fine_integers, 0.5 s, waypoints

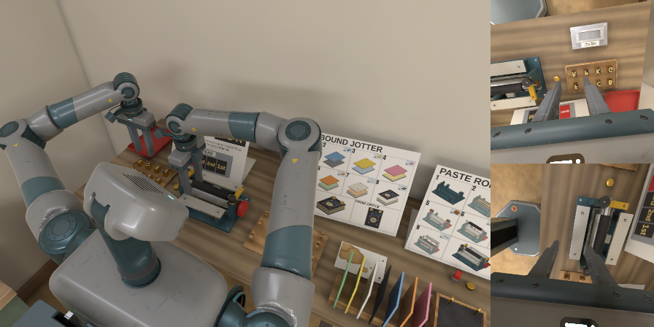R 458 203 197, -1 -1 -100, 100 1 -1, 56. L 513 449 208, 0 0 -100, -2 100 0, 46. Base. Camera -123 -306 992, 64 35 -68, 46 -89 -2
45807,20318,19662,22131,22293,-155,5649,51348,44887,20837,310,-31399,-54,4605,0,0,0

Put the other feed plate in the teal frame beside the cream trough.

45407,20295,21144,22132,22290,-240,5649,51445,44904,20736,241,-31371,44,4605,44,46,-4
